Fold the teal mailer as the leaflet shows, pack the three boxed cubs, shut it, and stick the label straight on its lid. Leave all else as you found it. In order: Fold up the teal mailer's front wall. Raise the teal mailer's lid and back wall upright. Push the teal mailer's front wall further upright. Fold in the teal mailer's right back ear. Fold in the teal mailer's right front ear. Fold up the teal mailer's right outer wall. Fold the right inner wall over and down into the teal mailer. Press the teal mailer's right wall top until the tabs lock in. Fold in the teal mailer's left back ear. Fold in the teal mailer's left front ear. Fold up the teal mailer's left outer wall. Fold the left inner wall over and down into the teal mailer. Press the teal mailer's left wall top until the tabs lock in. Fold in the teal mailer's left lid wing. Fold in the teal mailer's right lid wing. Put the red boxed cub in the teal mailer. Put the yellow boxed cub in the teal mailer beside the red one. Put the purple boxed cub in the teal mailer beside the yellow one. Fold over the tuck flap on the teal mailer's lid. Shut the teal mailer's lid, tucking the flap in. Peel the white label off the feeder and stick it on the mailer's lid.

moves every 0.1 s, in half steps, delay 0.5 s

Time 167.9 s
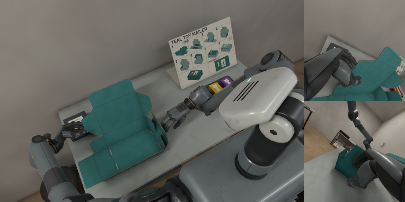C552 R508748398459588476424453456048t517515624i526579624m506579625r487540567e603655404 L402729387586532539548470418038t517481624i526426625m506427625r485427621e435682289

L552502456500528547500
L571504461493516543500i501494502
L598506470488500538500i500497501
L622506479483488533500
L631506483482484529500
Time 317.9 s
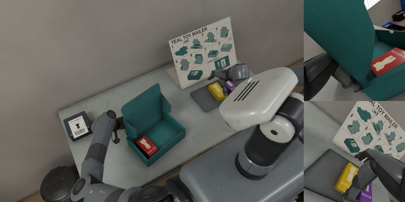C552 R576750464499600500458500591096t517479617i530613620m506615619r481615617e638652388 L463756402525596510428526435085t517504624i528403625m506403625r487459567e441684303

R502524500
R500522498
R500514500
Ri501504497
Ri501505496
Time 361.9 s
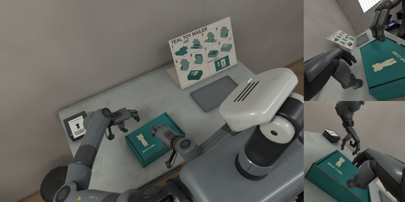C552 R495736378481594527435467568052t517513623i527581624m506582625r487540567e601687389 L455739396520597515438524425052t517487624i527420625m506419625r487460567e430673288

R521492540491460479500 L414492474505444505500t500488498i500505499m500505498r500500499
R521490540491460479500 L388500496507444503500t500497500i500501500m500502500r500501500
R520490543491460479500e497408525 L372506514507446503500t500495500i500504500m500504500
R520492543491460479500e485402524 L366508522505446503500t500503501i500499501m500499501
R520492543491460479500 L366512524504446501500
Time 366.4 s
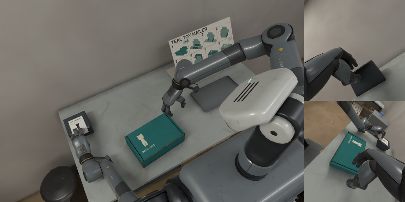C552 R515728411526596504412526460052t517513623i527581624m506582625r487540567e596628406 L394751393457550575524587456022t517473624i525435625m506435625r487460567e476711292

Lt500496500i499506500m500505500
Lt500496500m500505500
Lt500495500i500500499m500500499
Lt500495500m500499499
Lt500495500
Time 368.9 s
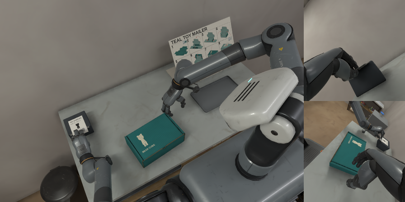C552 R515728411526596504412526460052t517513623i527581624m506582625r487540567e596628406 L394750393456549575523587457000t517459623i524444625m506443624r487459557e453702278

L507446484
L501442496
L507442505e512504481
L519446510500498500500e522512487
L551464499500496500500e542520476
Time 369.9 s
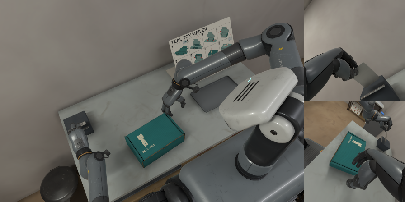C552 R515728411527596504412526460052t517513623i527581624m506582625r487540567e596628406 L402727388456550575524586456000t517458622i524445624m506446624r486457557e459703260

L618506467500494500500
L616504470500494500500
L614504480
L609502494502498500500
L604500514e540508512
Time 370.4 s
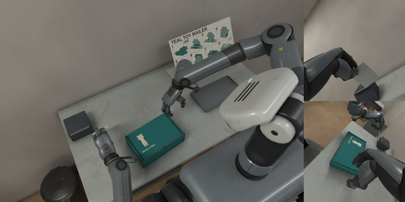C552 R515728411526596504412526460052t517513623i527581624m506582625r487540567e596628406 L434728379452550572527587458000t517458622i524445624m506446624r486457557e478706246

L601498531500498500500e537514529
L599498539
L597496542e530518542
L597494542e499520551
L596494542e477520561
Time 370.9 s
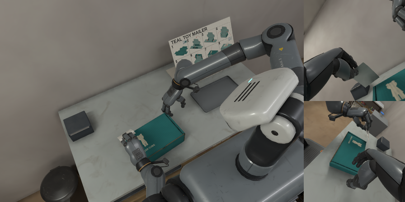C552 R515728411526596504412526460052t517513623i527581624m506582625r487540567e596628406 L465728375450550571528587459000t517458622i524445624m506446624r486457557e493707242

L566498528e478514548
L527500512
hold
hold
hold
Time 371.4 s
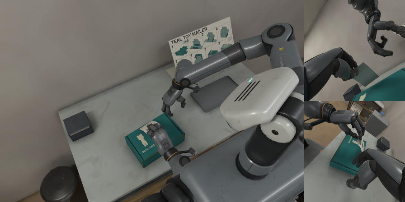C552 R515728411526596504412526460052t517513623i527581624m506582625r487540567e596628406 L492727386449550570528587459000t517458622i524445624m506446624r486457557e497712256

hold
hold
L498502500
hold
hold
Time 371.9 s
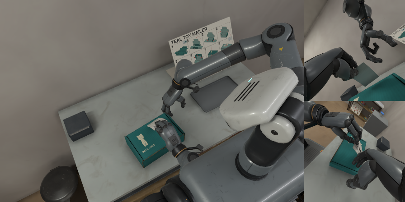C552 R515728411526596504412526460052t517513623i527581624m506582625r487540567e596628406 L496727387449550570528587459000t517458622i524445624m506446624r486457557e496713258

L501512494500498500500
L504524489500496500500
L506530488500496500500
R495502497 L508528488
R471512482 L510528488
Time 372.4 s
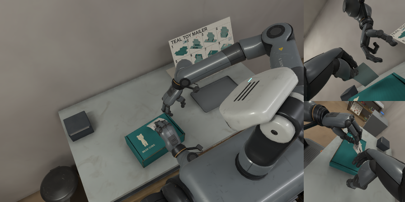C552 R515728411526596504412526460052t517513623i527581624m506582625r487540567e596628406 L495727388449550570528587459000t517458622i524445624m506446624r486457557e496713258

R447524465 L510528488t501493498i499507498
R433530458 L507528486
R434532460 L507528486
R445534465 L508528488
R459536472e456524496 L508526490
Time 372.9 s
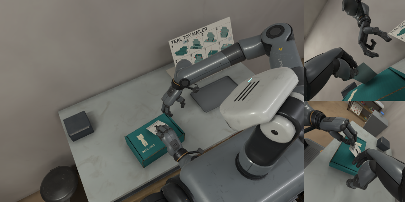C552 R513729410526596504412526460052t517513623i527581624m506582625r487540567e594629406 L497735384447550569529587460000t517458622i524445624m506446624r486457557e496713258

R478534484e469520497 L507514494
R495530495e485514497 L503504497
R502526500
R502522500
hold
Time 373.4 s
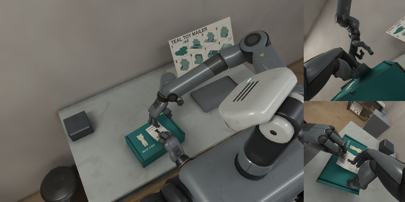C552 R497738400527596504412526459052t517513623i527581624m506582625r487540567e578636406 L499742381447550569529587460000t517459623i524446624m506446624r486457557e496713258

R502506502
R502506502i500501501m500501500
Ri500502501 Lt501491497i500507497
hold
R502508502m500502500
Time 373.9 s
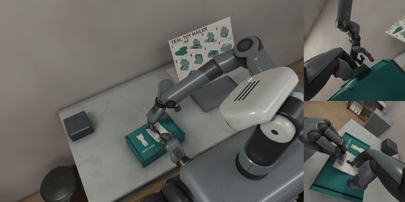C552 R496744399526596504412526459051t517513623i527580624m506580624r487540567e576639406 L499743381447550569529587460000t517459623i524446624m506446624r486457557e496712258

R502510502i500503500
hold
Ri500504500
Ri500505500m500503501
hold
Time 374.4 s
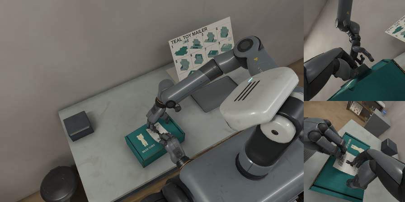C552 R496744399526597504412525459051t517513623i526579625m506580624r487540567e576640406 L499743381447550569529587460000t517459623i524447624m506446624r486457557e496712258

Lt501493497i500505498m500503498
Ri501506501 L500496498495500497500t500498499i500502499m500501499
L502494498490500494500t500501500i500499500m500499500
Rm500503502 L502494498493500495500t500501500i500498500m500498500
L502496498495500497500t500501500i500497501m500497501e497500495
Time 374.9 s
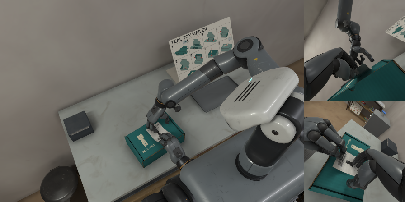C552 R496744399525597504412525459051t517513623i526579624m506580624r487540567e576640406 L499743381447550569529587460000t517459623i524447624m506446624r486457557e496712258

Ri501507500m500503501 L498498500488500490500t500501499i500497500m500497500e491500496
Rm500504501 L497498503478500482500t500505499i501494500m500494500r500501502e490500494
L495496505473500479500t500509499i501492500m500492500r500501505
L495496507473500479500t499510500i501492501m500493501r500501505e498500500
L497498505473500479500t499509500r500501506e484502510
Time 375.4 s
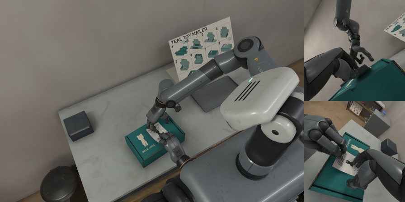C552 R496744399525597504412525459051t517513623i527579625m506580624r487540567e576640406 L499742380449554566532584456000t517462624i524446624m506445623r486457557e498712256

L497500505472502477500r500501505
L497500503472502477500r500501504e486504518
L498498502472500477500e475506526
Rm500505501 L500500502470500478500t499502501r500500501
Ri500504501m500505502 L500502502470502478500r500500501
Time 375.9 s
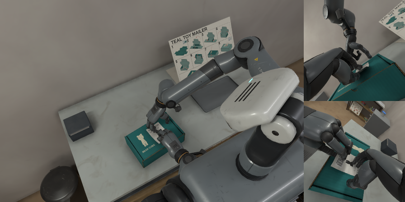C552 R496744399525597504412525459052t517513623i527582625m506581624r487540567e576640406 L499742381459574553544567440019t517471623i525436624m506436624r487459561e496712256

L500502500473502479500t500499501
L498502500473500479500t500497500
Ri500502500m500506501 L498504500471500480500t500497500
L500506500471500480500t500498500
Ri500501499 L500508502473500479500
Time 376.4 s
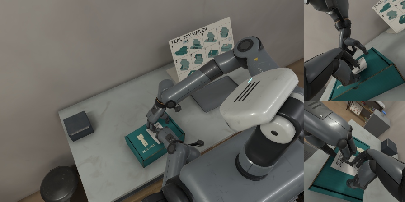C552 R496744399525597504412525459053t517513623i527583625m506580624r487540567e576640406 L499743381476592531555539426023t517475623i525435625m506435624r487460566e492713262

L500510502475500481500
L500514502485500487500
Ri500499500 L498514502492500494500
L500512500
Rm500507502 L500510500i500499500
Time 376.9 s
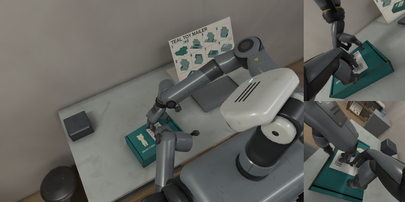C552 R496744399525597504412525459053t517513623i527583625m506580625r487540567e576640406 L499745380494600505559508420021t516472624i525435625m506435624r487460567e494715270

Ri500499500
Ri500498500 Li500499500
hold
Rm500508502 L500510500i500498501
hold
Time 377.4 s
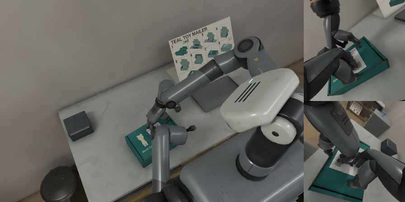C552 R496744399525597505412525460053t517513623i527583624m506580624r487540567e576640406 L500747380503600496560495420020t517472624i525436624m506435624r487460567e496715275

hold
L505512495
Rm500509502 L510512488
L513512483
L512512481
L509516484i500502500
L504518489i500503500
Li500504499
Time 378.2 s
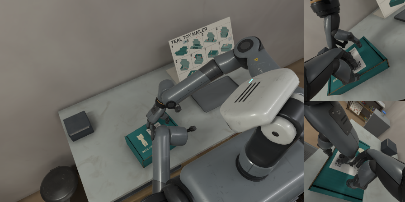C552 R496744399525597505412525460052t517513623i527581624m506580624r487540567e576640406 L500747379502600496560496420021t517472624i525434625m506435624r487460567e496715274

Rm500509503 Li499506499
Li499507499
L501518494i499507499
Li499508499
R501508504m500510502 Li499507498
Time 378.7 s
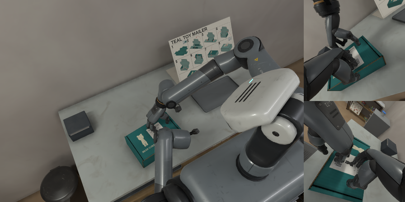C552 R496744399525597505412525460052t517513623i527581624m506581624r487540567e576640406 L503747377502600497560497420023t517472624i526431625m506435624r487460567e496715271

R499504506
R496504511 Li500504499
R491506516
R489506517m500508501
R491508516 Li500500501m500498501
R494508512m500507501 Li500499501
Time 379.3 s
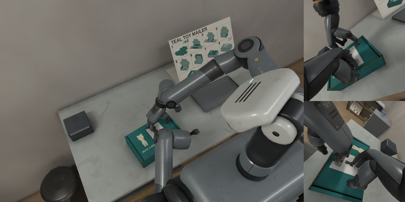C552 R496744399525597505412525460052t517513623i527581624m506581625r487540567e576640406 L503747376502600497560496420020t517472624i525435625m506435624r487460567e496715271

Rm500506501
Li500498501m500498501
Li500497501
R501502506m500505500 L498510498498500502500t500501500i500495501m500496501
R501478506 L495486497508500510500t500507500i501488501m500489501
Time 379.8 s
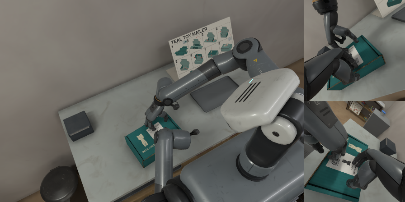C552 R494743402525597505412525459053t517513623i527581624m506583625r487540567e574641406 L503747376502600496559496420019t517472624i525438624m506436624r487460567e496715271

R506450507500502498500m500503500e515462503 L489458496520500518500t500513500i502480500m500482500e493496487
R529442518499508504500m500496499e544452506 L478442493529502520500t500514500i502483500e478494458
R558452532500514510500m500494499 L462446486533506521500i501491499m500493499
R584464545501520514500 L436462481535510521500i500498500m500499500
R594470555502524516500m500497500 L412476481537514520500i500501500
R597474558500524518500e617474482 L395482480537516520500
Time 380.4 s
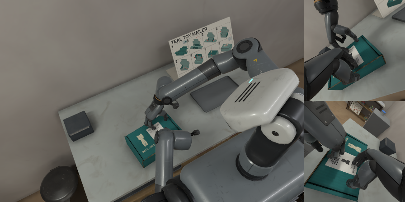C552 R494740403526596504412526459055t517513623i527581624m506588625r487540567e576638406 L502745376497600501559502420029t517475624i526431625m506429625r487460567e495715268

R589476552500522516500e605478474 L392482477537516520500
R554486531500514510500 L392482475537516520500
L392482475540516522500e474444428
L390484477540516522500e515464441
L399488480535516519500e550492460
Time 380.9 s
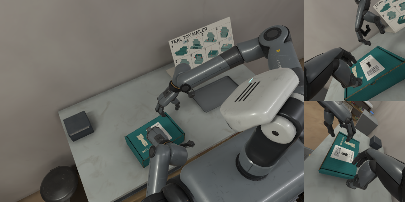C552 R510729413516599502405516473053t517513623i527581624m506582624r487540567e598630406 L488734374482594530550535421052t516487624i527418625m506419625r487460567e482710253

R500500502 L439496485521510512500
L480500494
hold
R502502500
L500500502
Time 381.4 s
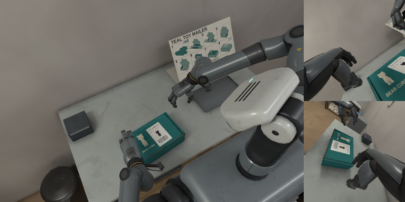C552 R522726419508600501402508484052t517513623i527581624m506581625r487540567e612627403 L458727369473572564528570434052t516488624i527419625m506419625r487460567e471695233

hold
L500500500
R500500500
hold
hold
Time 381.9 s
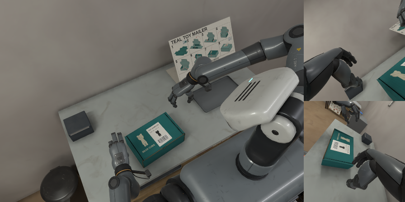C552 R522726420508600501402508483052t517513623i527581624m506581625r487540567e612627402 L450726367473564572521577440052t516488624i527419625m506419625r487460567e477696230

hold
hold
hold
hold
hold
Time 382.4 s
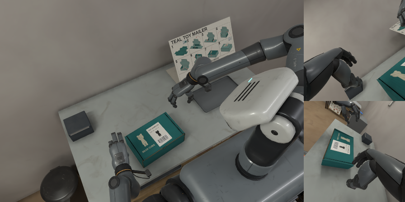C552 R522726420508600501402508483052t517513623i527581624m506581625r487540567e612627403 L450726367473564572522577440052t516488624i527419625m506419625r487460567e477697231

hold
hold
hold
hold
hold
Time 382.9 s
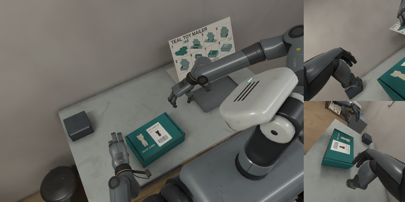C552 R522726420508600501402508483052t517513623i527581624m506581625r487540567e612627403 L450726367473564572522577440052t516488624i527419625m506419625r487460567e477697231

hold
hold
hold
hold
hold
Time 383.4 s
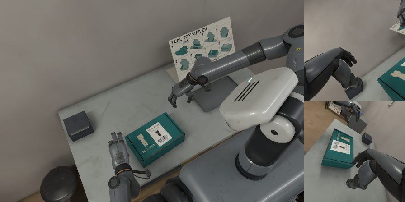C552 R522726420508600501402508483052t517513623i527581624m506581625r487540567e612627403 L450726367473564572522577440052t516488624i527419625m506419625r487460567e477697231

done
